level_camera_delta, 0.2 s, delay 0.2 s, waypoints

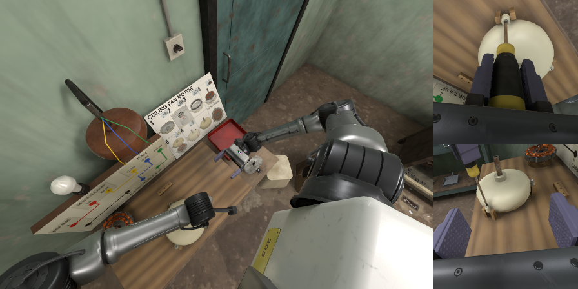R 35 674 216, -73 9 -68, -68 0 73, 94. L -48 658 33, 0 100 -1, -17 -1 -99, 29. Base. Camera 1675, 0 90 44, 100 0 0

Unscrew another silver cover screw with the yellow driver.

R500500500501499498500 L501502499501389501471 B500500499
